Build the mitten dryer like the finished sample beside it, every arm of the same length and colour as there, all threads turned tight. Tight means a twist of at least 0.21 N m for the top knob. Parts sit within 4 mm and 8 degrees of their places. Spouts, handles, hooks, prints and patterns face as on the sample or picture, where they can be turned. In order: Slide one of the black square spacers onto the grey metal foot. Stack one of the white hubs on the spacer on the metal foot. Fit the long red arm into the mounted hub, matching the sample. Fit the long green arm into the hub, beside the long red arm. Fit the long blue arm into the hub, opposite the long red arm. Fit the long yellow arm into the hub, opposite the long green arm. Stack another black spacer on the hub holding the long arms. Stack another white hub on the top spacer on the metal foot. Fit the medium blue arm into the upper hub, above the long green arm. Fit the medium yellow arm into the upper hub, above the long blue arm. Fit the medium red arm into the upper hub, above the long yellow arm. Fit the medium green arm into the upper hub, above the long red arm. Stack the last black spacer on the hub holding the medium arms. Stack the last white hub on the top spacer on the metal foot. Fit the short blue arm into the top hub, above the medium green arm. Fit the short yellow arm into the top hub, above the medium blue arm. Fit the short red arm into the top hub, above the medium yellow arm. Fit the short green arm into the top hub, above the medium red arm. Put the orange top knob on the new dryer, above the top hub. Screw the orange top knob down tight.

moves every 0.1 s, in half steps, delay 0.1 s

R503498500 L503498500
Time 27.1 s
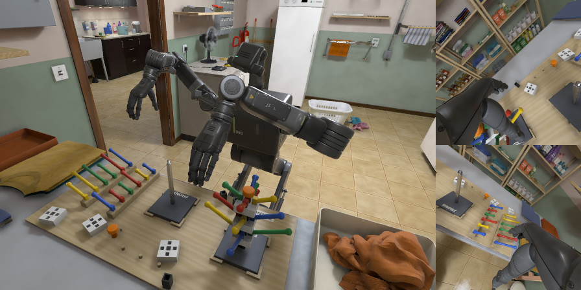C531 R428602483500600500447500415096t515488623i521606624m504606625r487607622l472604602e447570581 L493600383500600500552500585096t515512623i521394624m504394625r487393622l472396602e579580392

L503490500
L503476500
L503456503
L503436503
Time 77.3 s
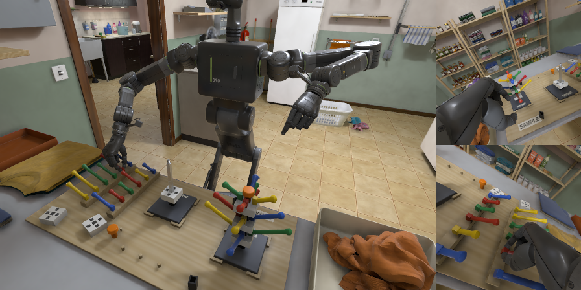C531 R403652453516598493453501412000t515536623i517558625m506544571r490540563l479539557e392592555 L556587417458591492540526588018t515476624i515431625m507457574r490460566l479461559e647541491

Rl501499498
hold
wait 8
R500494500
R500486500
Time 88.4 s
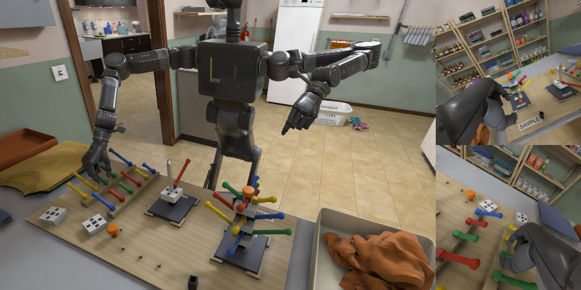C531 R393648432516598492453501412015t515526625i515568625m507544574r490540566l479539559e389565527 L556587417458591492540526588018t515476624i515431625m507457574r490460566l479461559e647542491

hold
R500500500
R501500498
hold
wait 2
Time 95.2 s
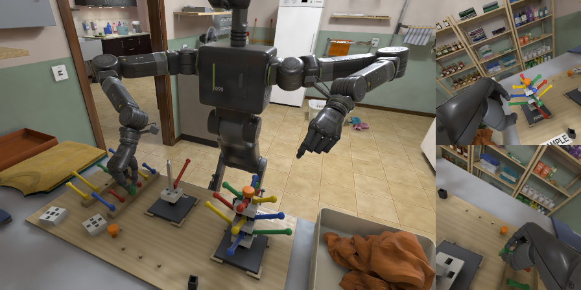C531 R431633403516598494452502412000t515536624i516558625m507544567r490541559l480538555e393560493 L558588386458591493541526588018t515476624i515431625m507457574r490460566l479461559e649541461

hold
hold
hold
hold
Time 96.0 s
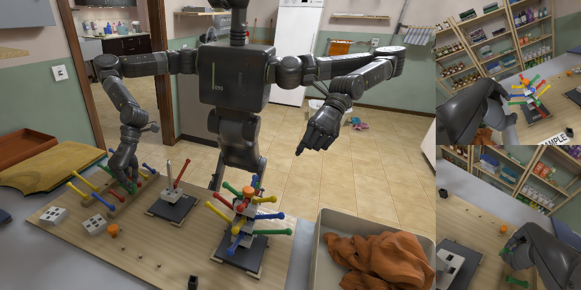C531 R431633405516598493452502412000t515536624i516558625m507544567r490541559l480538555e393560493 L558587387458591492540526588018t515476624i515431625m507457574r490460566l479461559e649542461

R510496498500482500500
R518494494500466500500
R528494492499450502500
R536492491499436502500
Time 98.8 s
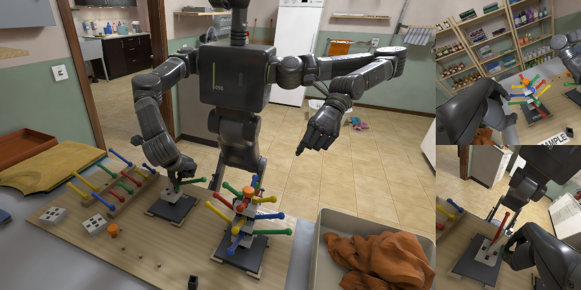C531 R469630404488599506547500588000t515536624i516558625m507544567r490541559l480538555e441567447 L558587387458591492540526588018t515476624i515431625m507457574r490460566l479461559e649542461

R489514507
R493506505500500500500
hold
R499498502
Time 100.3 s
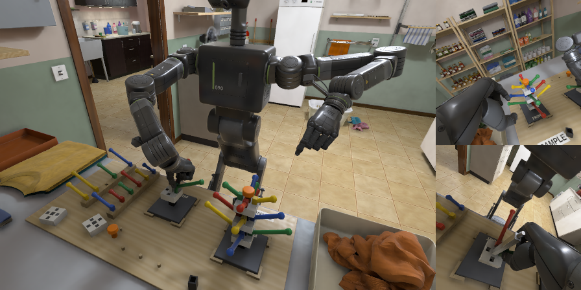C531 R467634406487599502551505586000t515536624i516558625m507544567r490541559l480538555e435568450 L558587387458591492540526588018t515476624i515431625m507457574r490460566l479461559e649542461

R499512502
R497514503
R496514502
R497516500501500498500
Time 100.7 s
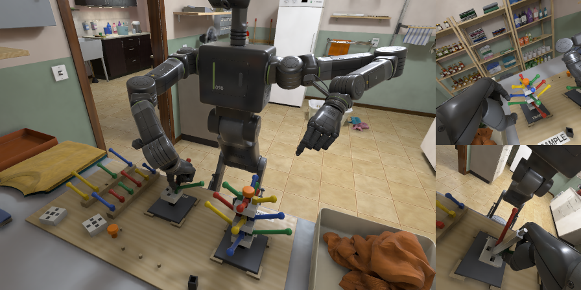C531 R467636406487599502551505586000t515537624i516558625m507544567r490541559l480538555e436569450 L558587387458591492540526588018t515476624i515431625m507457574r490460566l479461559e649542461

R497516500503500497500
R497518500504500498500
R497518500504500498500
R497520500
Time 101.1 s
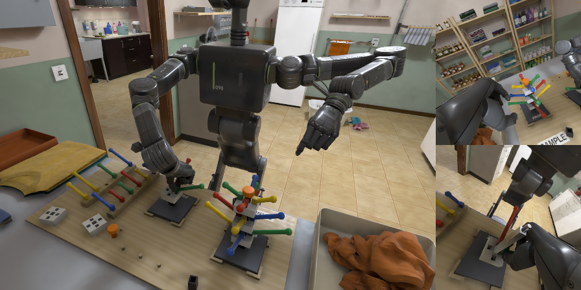C531 R467638406488599504551503586000t515537624i516558625m507544567r490541559l480538555e438571449 L558587388458591492540526588018t515476624i515431625m507457574r490460566l479461559e649542461

R496520502503500497500
R497520503
R497498503500500500500
R497498503
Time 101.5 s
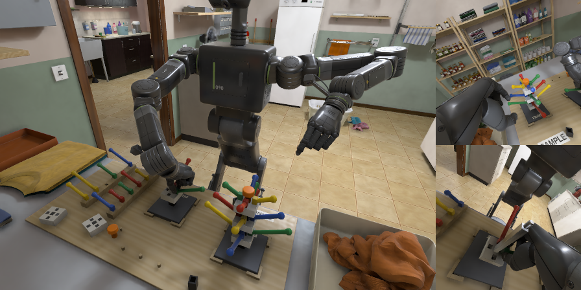C531 R467639405489599505551501586000t515537624i516558625m507544567r490541559l480538555e440572449 L559587388458591492540526588018t515476624i515431625m507457574r490460566l479461559e649542461

hold
hold
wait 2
R497500503501498498500t503525489i505474488l499500500
Rt501506498i501493498l499500500
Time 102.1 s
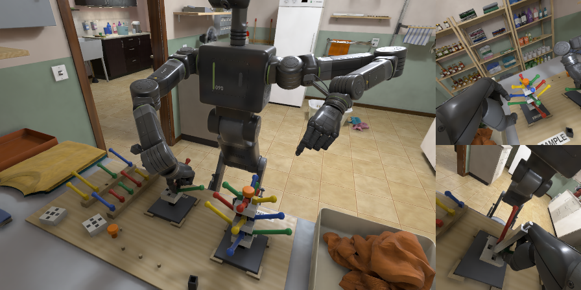C531 R467639405489599505551501586000t515537624i516559625m507544567r490541559l480538555e439572449 L558587387458591492540526588018t515476624i515431625m507457574r490460566l479461559e649542461

Rt500499500i500501500l501500500
Rt500499500i500502500l501500500
Rt500499500i500502500
Rt500498500i500502500
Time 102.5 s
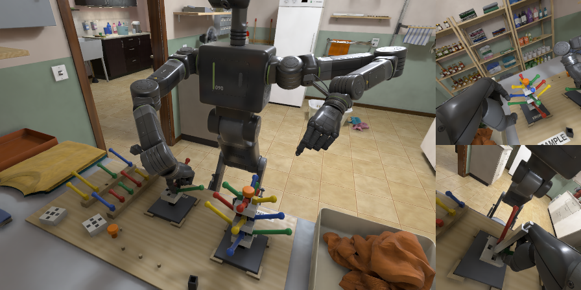C531 R467639405490599505550501587003t514534624i516561626m507544567r490541559l480538554e439572449 L558587387458591492540526588018t515476624i515431625m507457574r490460566l479461559e649542461

R500496503t500493500i499506500m500500502r500500502l500500501
R502490501t501490500i500508499m500499503l500500502
R503478500t501493500i500506499m500499504l500501504
R507468498500502500500i500503500m500499504r500500502
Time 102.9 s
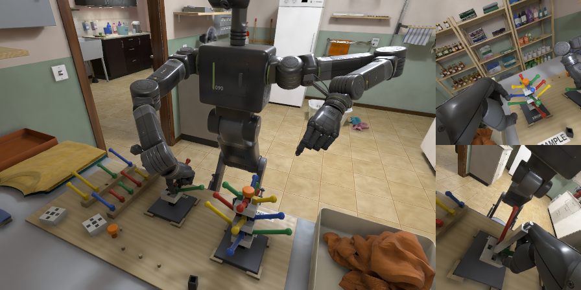C531 R467638406490599505550501587011t514528624i515566626m507544568r490541560l479538555e439572449 L558587387458591492540526588018t515476624i515431625m507457574r490460566l479461559e649542461

R508460494500508500500l500501503
R509458489500518500500m499500502r500500502
R503464484500534500500m499500502r500500502
R495472481500550500500i500499500
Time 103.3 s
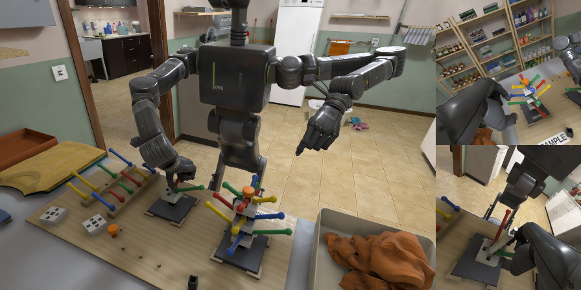C531 R469631404490599506555501583016t515525624i515569626m507543572r490541562l479539559e439569448 L558587387458591492540526588018t515476624i515431625m507457574r490460566l479461559e649542461

R485480477500566500500m500501502r500500502e467494514
R478486479500574500500r499500502e451492522
R474488484500578500500
R475490490500580500500
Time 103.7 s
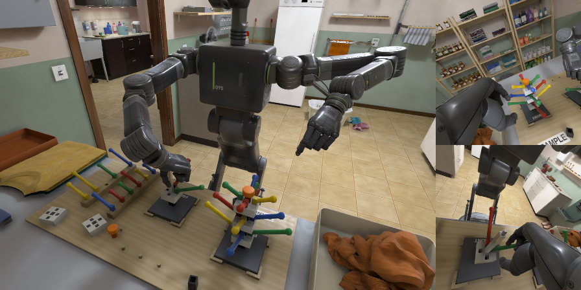C531 R467627399493599510585501553016t515525624i515569626m506543574r490541565l479539559e433567451 L558587387458591492540526588018t515476624i515431625m507457574r490460566l479461559e649542461

R473490496500582500500
R472492500500580500500e421494562
R471494504500580500500e424486564
R471496507500582500500
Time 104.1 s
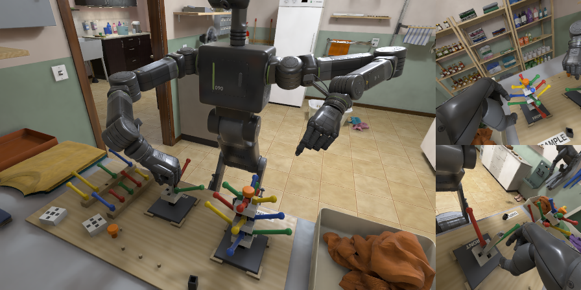C531 R462625398499599513600501499016t515525624i515569626m506544574r490541565l479539559e417567461 L558587387458591492540526588018t515476624i515431625m507457574r490460566l479461559e649542461

R473498511500580500500
R474498515500580500500
R475498521500578500500
R471500528500576500500e458458561
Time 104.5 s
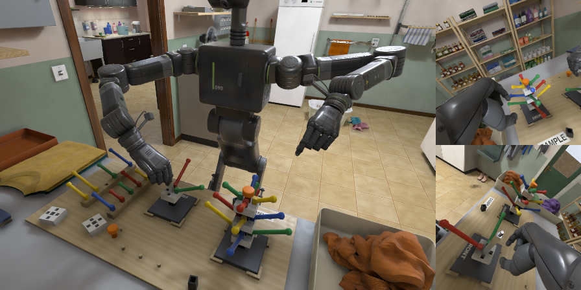C531 R457625399505599512583502444016t515525624i515569626m506544574r490541565l479539559e403564475 L558587387458591492540526588018t515476624i515431625m507457574r490460566l479461559e649542461

R464506543500570500500e458456569
R454510558500564497500e460462576
R445516573500556497500
R436518584500548497500
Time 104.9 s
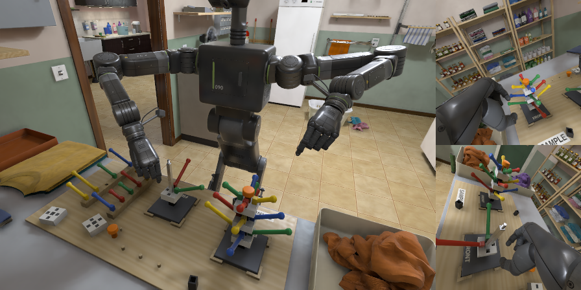C531 R450626407510599508546502411016t515525624i515569626m506544574r490541565l479539559e394556489 L558587387458591492540526588018t515476624i515431625m507457574r490460566l479461559e649541461

R431522590501544498500
R429524592503544497500
R429524592501544496500
R429522592500544497500
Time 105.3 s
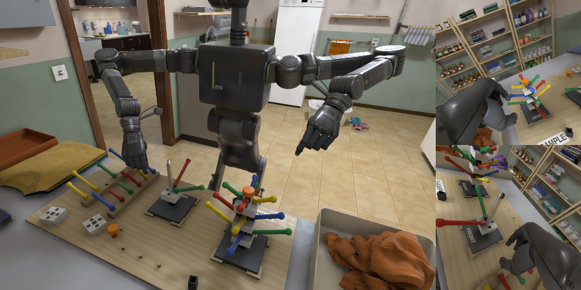C531 R436631425514599504515502401016t515525624i515569626m506544574r490541565l479539559e388557511 L558587388458591492540526588018t515476624i515431625m507457574r490460566l479461559e649541461

R429522592501544498500
R429522592501544498500
R431524590500542497500
R433526587498540499500
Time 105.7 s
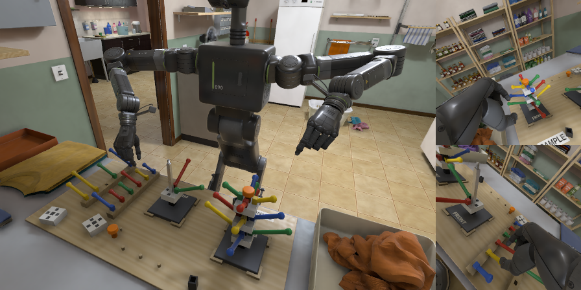C531 R422635444516599499483501401016t515525624i515569626m506544574r490541565l479539559e388560536 L558587388458591492540526588018t515476624i515431625m507457574r490460566l479461559e649541461

R441528578500536500500
R452532564501530498500
R466534542501520498500
R479534522500512500500
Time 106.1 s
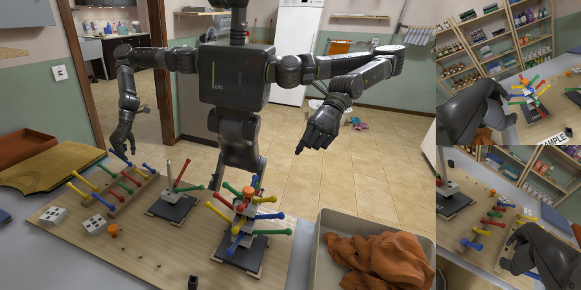C531 R410641461516598493458501409016t515525624i515569626m506544574r490541565l479539559e393558554 L558587388458591492540526588018t515476624i515431625m507457574r490460566l479461559e649541461

R491528508
R499518502500502500500
R501510498
hold
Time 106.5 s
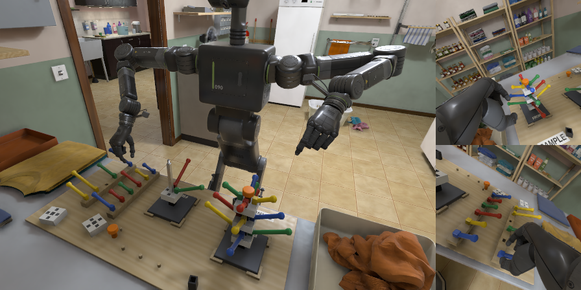C531 R407647464516598492454501411016t515525624i515569626m506544574r490541565l479539559e393559554 L558587388458591492540526588018t515476624i515431625m507457574r490460566l479461559e649541461

hold
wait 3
R498498496
R499498494
hold
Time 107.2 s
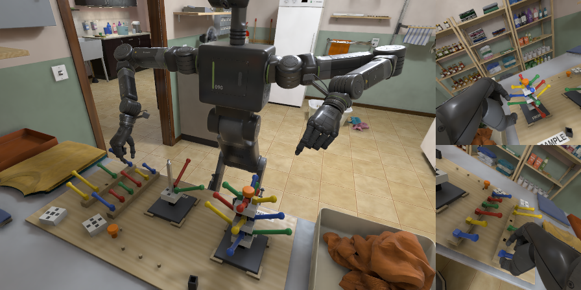C531 R407647464516598492453501412016t515525624i515569626m506544574r490541565l479539559e393559554 L558587388458591492540526588018t515476624i515431625m507457574r490460566l479461559e649541461

hold
R498500499
hold
R498502499t500504501i500495500
R498506499
R500512500t500504500i500495500
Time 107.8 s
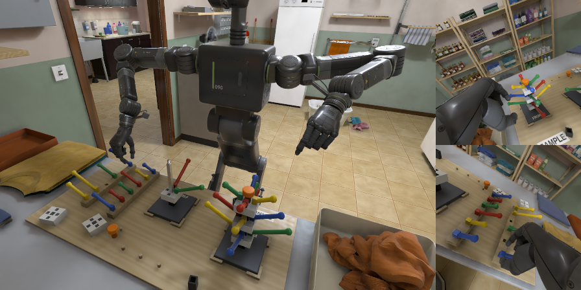C531 R407647463516598492453501412014t515526624i516566626m506544574r490541565l479539559e393559553 L558587388458591492540526588018t515476624i515431625m507457574r490460566l479461559e649541461

R502518501501502498500t500505500i500494500
R502520501t500505500i500494500
R500516500i501494500
R498510499t500505500i501494500
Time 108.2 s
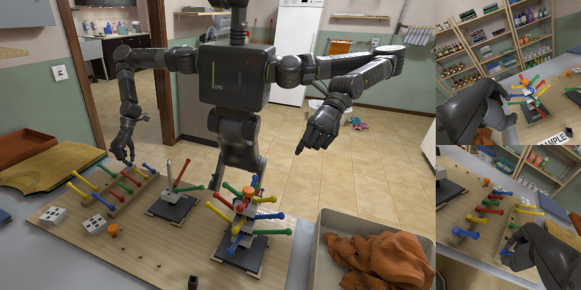C531 R407651464516598493453501412005t515532625i516560626m506544575r490541565l479539559e392560552 L558587388458591492540526588018t515476624i515431625m507457574r490460566l479461559e649541461

Rt500502499i500498499
Rt501516495i502484494m500500498r500500499l500500499
Rt503530487i505471485m500500497r500500497l500500497
Rt505539479i508462477l501500497
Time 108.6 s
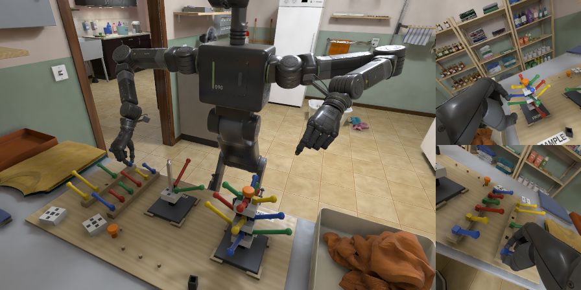C531 R407652464516598493453501412002t515534624i516558626m506544574r490541565l479539559e392560551 L558587388458591492540526588018t515476624i515431625m507457574r490460566l479461559e649541461

Rt505537480m500500497r500500497
Rt505537480i508462477m500500497r500500497l501501497
Rm500500497
Rm500500497r500501497
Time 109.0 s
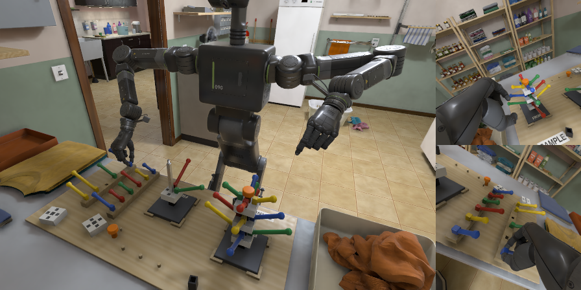C531 R407652464516598493453501412000t515536624i516558626m506544570r490540561l479540555e392560551 L558587388458591492540526588018t515476624i515431625m507457574r490460566l479461559e649541461

Rm500500497l501498500
hold
Rr500500499
hold
hold
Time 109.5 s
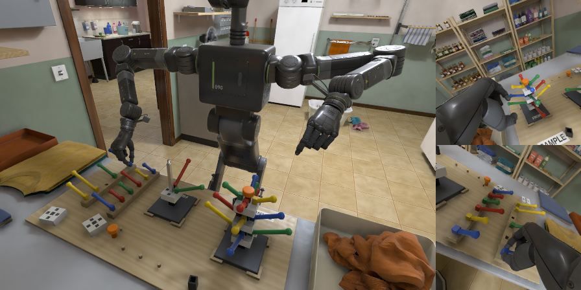C531 R407652464516598493453501412000t515536624i516558626m506544567r490541559l479538555e392560551 L558587388458591492540526588018t515476624i515431625m507457574r490460566l479461559e649541461

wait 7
R499500502
hold
hold
hold
R500494500
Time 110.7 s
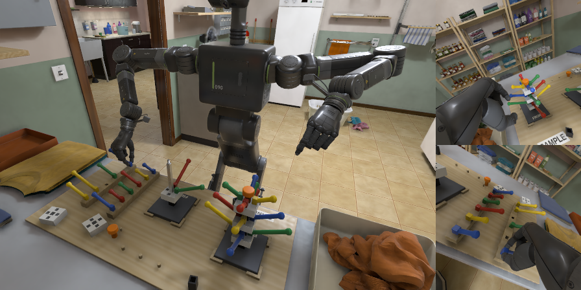C531 R407652464516598493453501412000t515536624i516558626m506544567r490541559l479538555e392560551 L558587388458591492540526588018t515476624i515431625m507457574r490460566l479461559e649541461

R500486500
R498474499
R500464497501498498500
R503456487501494498500
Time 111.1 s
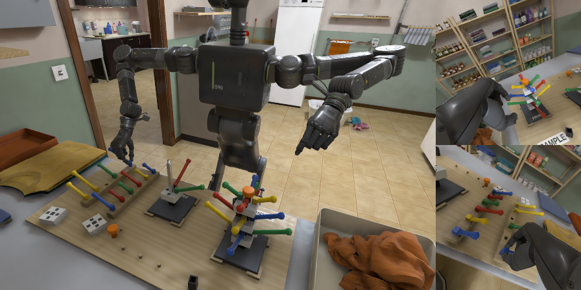C531 R407649464516598493453501412000t515536624i516558626m506544567r490541559l479538555e392559553 L558587388458591492540526588018t515476624i515431625m507457574r490460566l479461559e649541461

R509452474502486501500
R515450447502474501500
R523450425500462500500
R528450406500452500500
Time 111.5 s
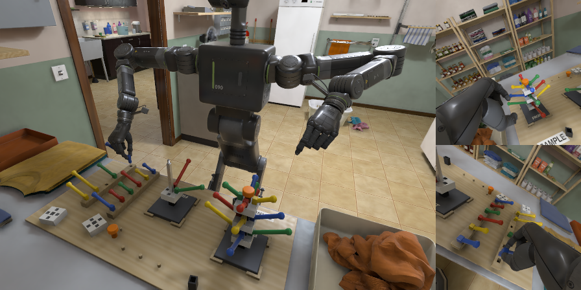C531 R409640459517598495461502408000t515536624i516558626m506544567r490541559l479538555e392559553 L558587388458591492540526588018t515476624i515431625m507457574r490460566l479461559e649541461

R532452399499446502500e474494406
R533452395499444502500
R534452396499444502500
R544458399500442500500
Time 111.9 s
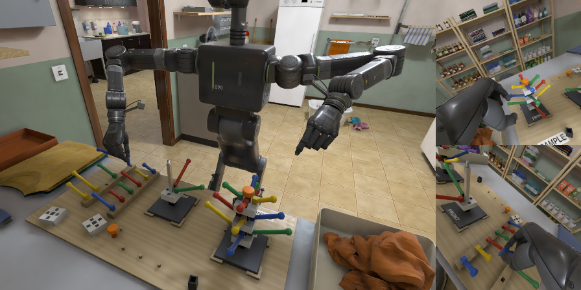C531 R415630439517599501497501400000t515536624i516558626m506544567r490541559l479538555e388558535 L558587388458591492540526588018t515476624i515431625m507457574r490460566l479461559e649541461

R555468405499442502500
R570482415499442502500
R581496427497440500500e519508386
R593506431497438500500
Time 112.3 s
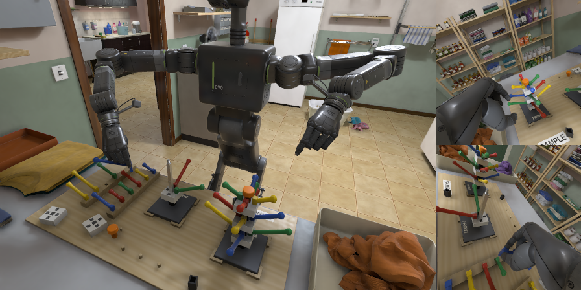C531 R426624420514599507537502407000t515536624i516558626m506544567r490541559l479538555e388557511 L558587388458591492540526588018t515476624i515431625m507457574r490460566l479461559e649541461

R596512437497440500500
R598512441497442500500
R591516446497446500500
R577518460497456500500e553522414
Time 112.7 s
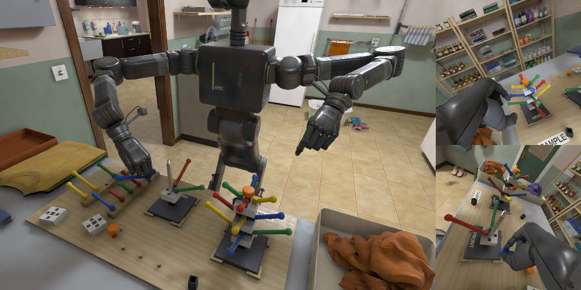C531 R446626407510599512573501431000t515536624i516558626m506544567r490541559l479538555e396562487 L558587387458591492540526588018t515476624i515431625m507457574r490460566l479461559e649542461

R559522476499466502500
R536522494499480502500
R519522508498490499500
R505516512
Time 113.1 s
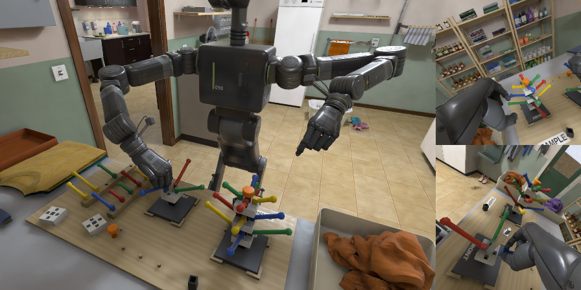C531 R459630401506599513588501452000t515536624i516558626m506544567r490541559l479538555e405566473 L558588387458591492540526588018t515476624i515431625m507457574r490460566l479461559e649541461

R501510511
hold
hold
hold
